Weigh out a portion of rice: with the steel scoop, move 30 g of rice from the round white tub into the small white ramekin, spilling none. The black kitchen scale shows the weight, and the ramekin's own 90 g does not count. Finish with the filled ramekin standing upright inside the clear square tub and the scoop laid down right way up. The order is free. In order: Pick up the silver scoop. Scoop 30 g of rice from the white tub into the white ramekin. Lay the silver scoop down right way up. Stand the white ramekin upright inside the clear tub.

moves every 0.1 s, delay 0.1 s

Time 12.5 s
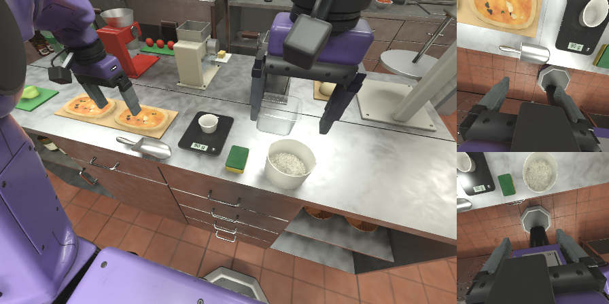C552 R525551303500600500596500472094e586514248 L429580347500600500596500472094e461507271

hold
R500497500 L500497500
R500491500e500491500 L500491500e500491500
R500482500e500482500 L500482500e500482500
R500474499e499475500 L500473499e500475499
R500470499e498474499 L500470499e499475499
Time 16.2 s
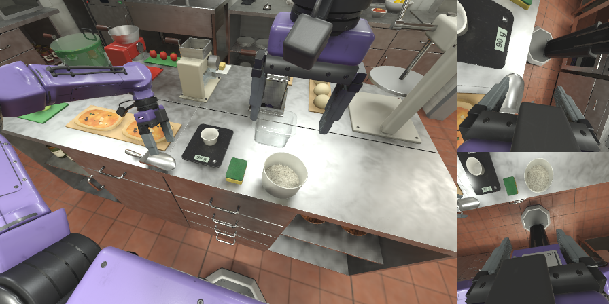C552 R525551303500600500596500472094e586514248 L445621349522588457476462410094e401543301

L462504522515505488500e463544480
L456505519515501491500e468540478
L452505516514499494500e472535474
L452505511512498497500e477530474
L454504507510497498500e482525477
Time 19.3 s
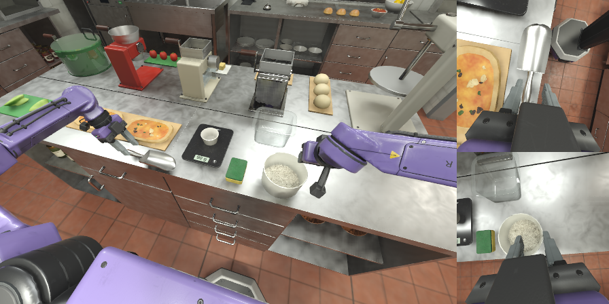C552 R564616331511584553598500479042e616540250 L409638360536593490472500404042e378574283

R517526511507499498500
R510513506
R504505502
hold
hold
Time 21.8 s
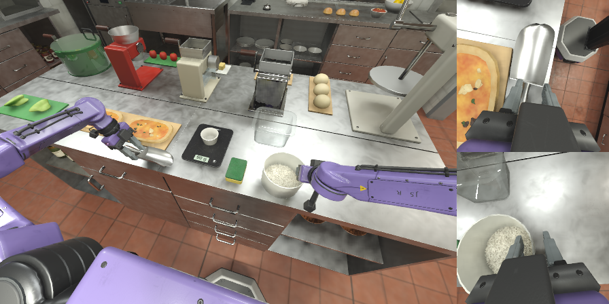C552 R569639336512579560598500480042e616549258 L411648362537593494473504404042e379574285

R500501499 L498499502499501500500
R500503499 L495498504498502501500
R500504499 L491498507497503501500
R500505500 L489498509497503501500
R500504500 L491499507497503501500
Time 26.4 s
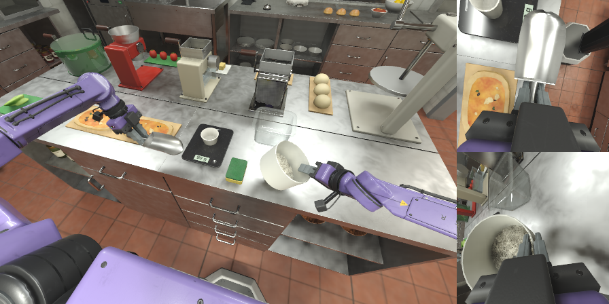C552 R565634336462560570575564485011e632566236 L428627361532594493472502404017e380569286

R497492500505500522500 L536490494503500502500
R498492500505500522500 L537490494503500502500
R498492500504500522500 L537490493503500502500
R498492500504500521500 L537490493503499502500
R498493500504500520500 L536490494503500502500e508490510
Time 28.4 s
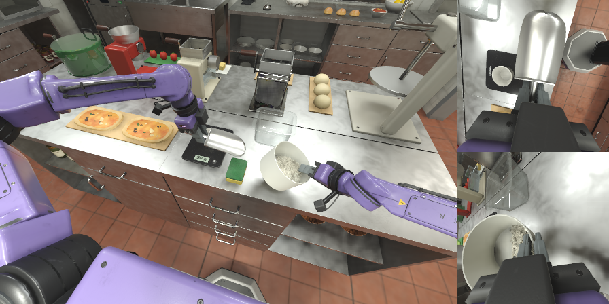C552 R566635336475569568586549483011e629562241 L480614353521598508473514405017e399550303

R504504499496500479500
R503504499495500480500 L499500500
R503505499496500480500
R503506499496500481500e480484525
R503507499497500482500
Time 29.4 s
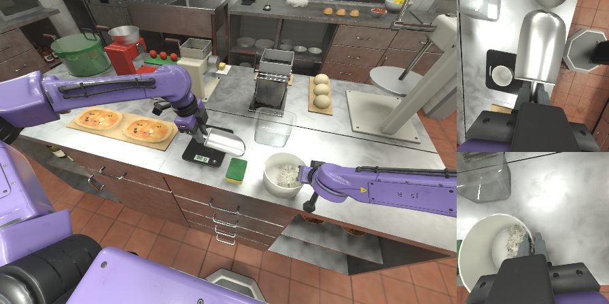C552 R568640336510579561598503480012e616549258 L480614353521598508473514405017e399550303

hold
hold
hold
hold
hold
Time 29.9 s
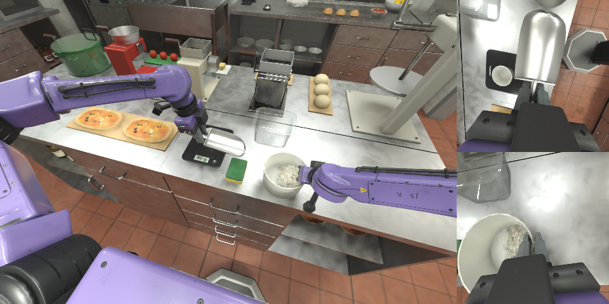C552 R568640336510579561598502480011e616549258 L480614353521598508473514405017e399550303

R500502500
L501499500499500501500
L508495499494498506500
L517491498490497511500
L532490494491497515500
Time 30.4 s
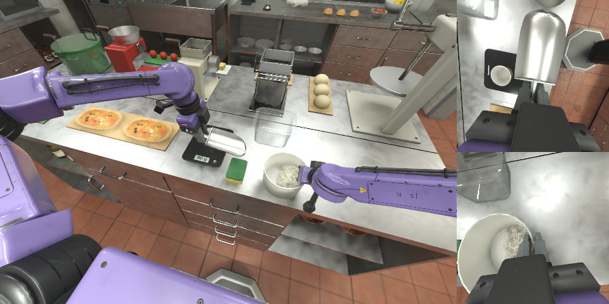C552 R569640336511578561598502480012e617549259 L483613353514599502474506404017e406546306

L544492490496498516500
L552493486501499516500e569475514
L554494485504500515500e572480509
L553496485505500515500e574485503
L550499487505500516500e577490498
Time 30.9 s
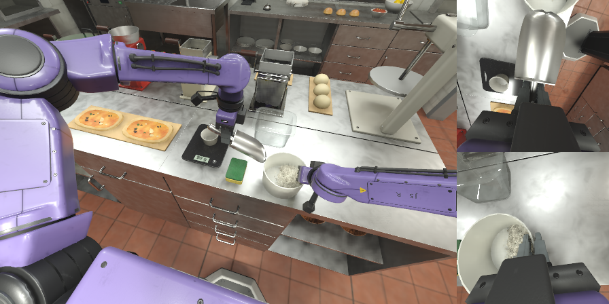C552 R568640336511579561598502480012e616549259 L505610347488599502475499403017e437535312

L545504488505500518500e577497494
L540508490505500519500
L536513490505500519500
L532516491505500517500
L527520493504501513500
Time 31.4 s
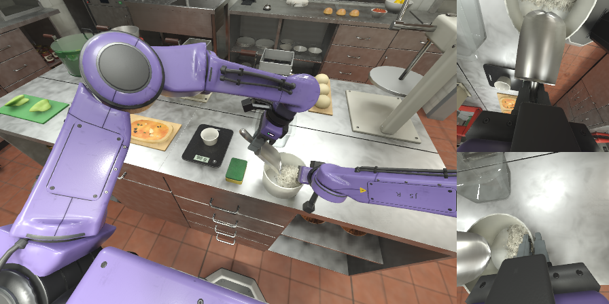C552 R568640336510579561598502480012e616549258 L522613343461592508476499403017e465536309

L521523495503501508500
L515525496501501502500
L512525497500500497500
L511522497498500491500e496510509
L511519497497500487500e486507513
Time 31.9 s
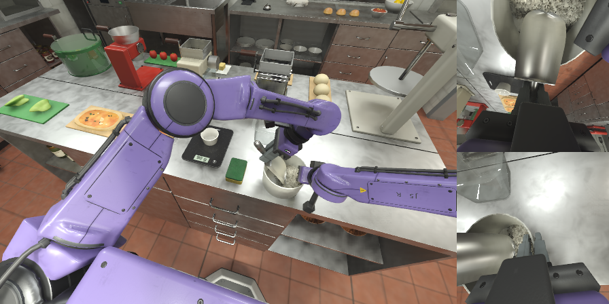C552 R568640335510579561598502480012e616549258 L530624340455588511476499403017e482545306

R500499500499500496500 L511515497496500484500
R500495500499500494500 L510511497495500483500
R499487501498500490500 L506504499495500482500
R498478501497499486500 L501498500494500481500
R495470502496499482500 L496493501494500479500
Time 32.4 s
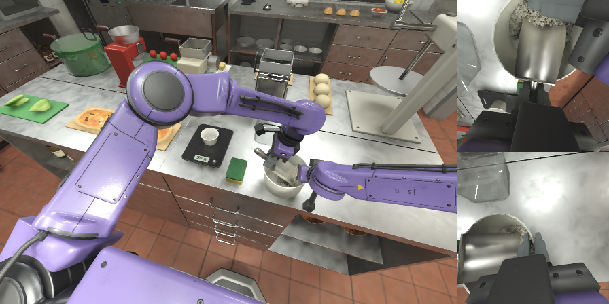C552 R568637335516579559598495480012e614546259 L534629339477597505475499403017e473546311

R493467502495500480500 L494490501494500479500
R493471502496500482500 L492491501495500481500
R494478501497500489500 L491492502496500484500
R498490500500500497500 L489495502497500488500e464503507
R501501499501500504500 L487495503497500491500e467505506
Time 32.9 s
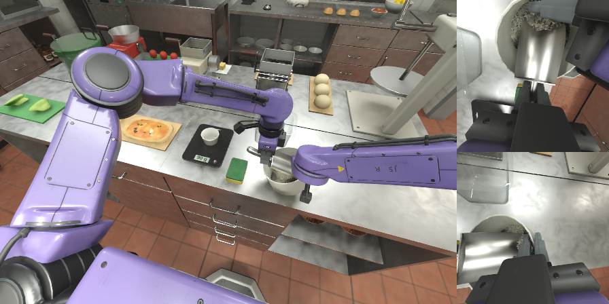C552 R567625336536576554593469482011e599533263 L531625340509600497475499403017e451544317

R503508499502500508500 L482497504498500493500e467505504
R503512499502500510500 L479498506498500492500
R503514499503500511500 L477500506498500491500
R502514499503500511500e523520493 L477502505497500490500
R502515498503500510500 L481505504496500487500
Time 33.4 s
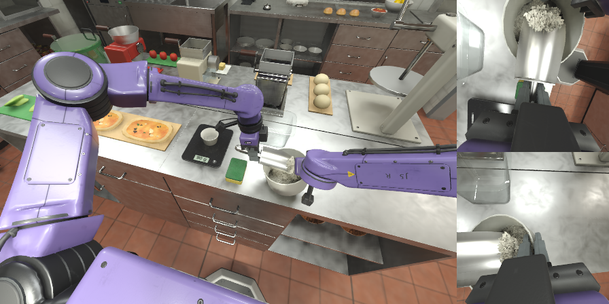C552 R568631336524578557597484481011e608539261 L521625342522597493475499403017e434547318

R502514498502500509500 L485508504495499485500
R502513498502500508500 L490510503495500482500
R501512499502500508500 L493510502495500481500
R501511499502500507500 L495509501495500482500
R501513499501500505500 L496508500496499484500
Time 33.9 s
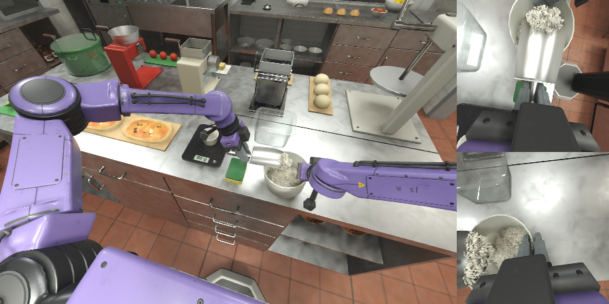C552 R568636335514579560598497481011e613545259 L517629344545588487474499403017e420556318

R501512499 L497506500497499489500
R500510499 L500504501498500493500
R500507500 L507504504
L512504507
L500500501e499503500
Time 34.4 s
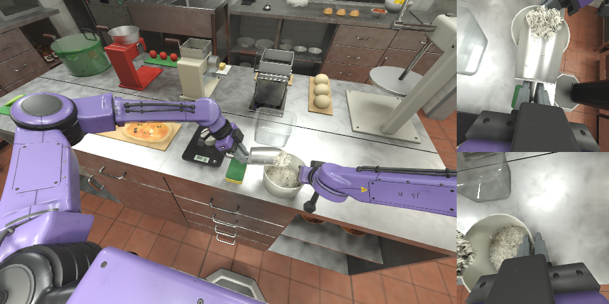C552 R568640335510579561598502481012e616549258 L517632345556581484475498403017e414564317

L486496493e484503493
L493498497e490503496
L510501505e510503505
L510503505e511500505
L498500499e496499498
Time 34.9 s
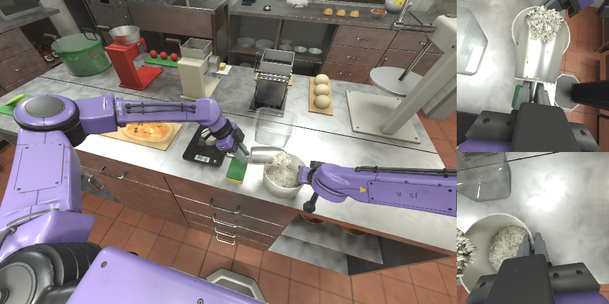C552 R568640335510579560598502481012e617549258 L519632345556581484474498403017e416565318

L491497496
hold
hold
hold
hold
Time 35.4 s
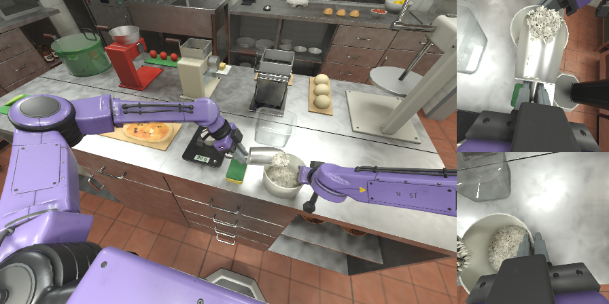C552 R569640336511579560598501481012e616549259 L516631344557581484475499403017e413565317

hold
hold
hold
hold
L500500500
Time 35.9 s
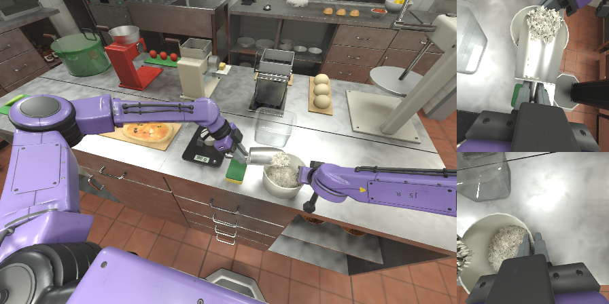C552 R568640335510579560598502481012e616549259 L516631344556581484475499403017e413565317

hold
hold
L497499501
L494499503
L487500508500499499500
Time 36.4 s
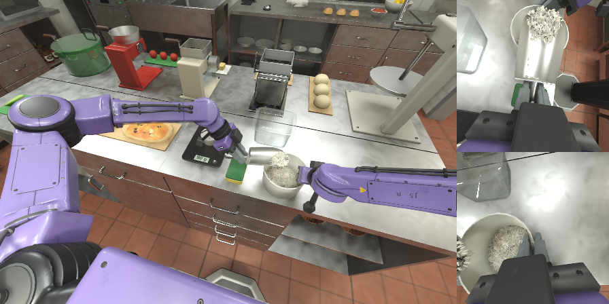C552 R568640335510579560598502481012e616549259 L515631344556581484475499403017e412565317

L480500514
L470500519500498500500
L464500523500498500500
L461500525500497500500
L460500527
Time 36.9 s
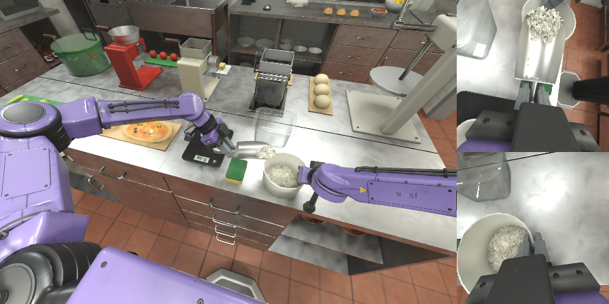C552 R568640335510579560598502481012e616549258 L501632353557581486478499403017e405566312

L459500527500498500500
L459500527500497500500
L459500526e488507492
L459500526500497500500e490506493
L458501526e493505495
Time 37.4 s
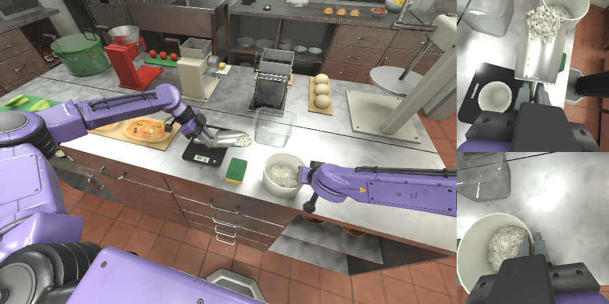C552 R568640335510579560598502481012e616549258 L484632364558581488481499402017e399568309

L459501527500497500500e495503496
L459500527e497505498
L460500527500497501500
L460501526
L462502525500497500500
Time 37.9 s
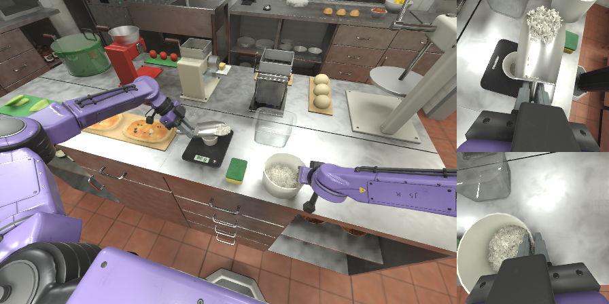C552 R568640335510579560598502481012e616549259 L463632377558581490485499401017e398571308

L467506521
L473510517500498500500
L480515513
L485518510
L488519509501499500500
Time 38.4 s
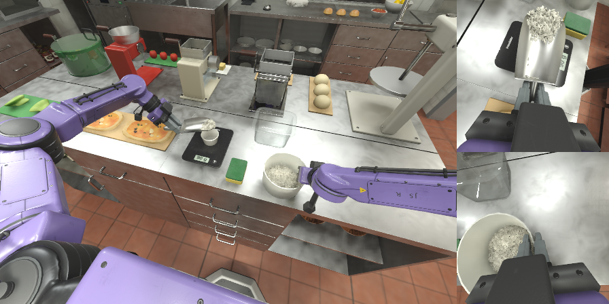C552 R568640335510579560598502481012e616549258 L452636385558581491487498401017e400573310

L489518508
L491514506
L494509503500499500500
L497505501
hold
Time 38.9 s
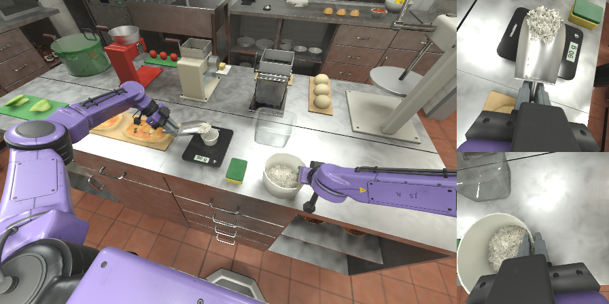C552 R568640335510579560598502481012e616549258 L447643387558581492488499401017e403576312

hold
hold
R500498500501500501500 L499497500500500502500
R500496501501500504500 L499495501501500505500
R499492501503500510500 L498491501502500510500
R498491500504500515500 L498487500502500515500
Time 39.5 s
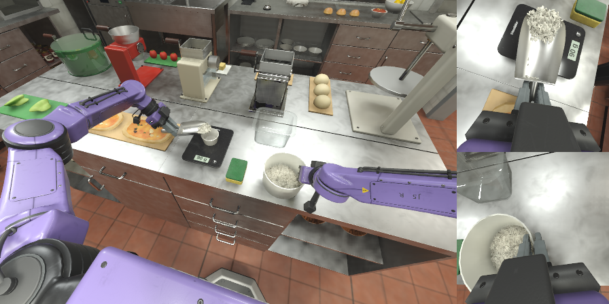C552 R568639335507579561598506481011e617549257 L447643387555583493489499401017e403575311

R497491500505500519500 L499484499502500518500
R496492499504500521500 L500482499502500519500e504482501
R496493500504500522500 L501482499502501520500e506484501
R496493501505500522500 L502482500502501520500e509483502
R496494501505501522500 L503482500503500519500
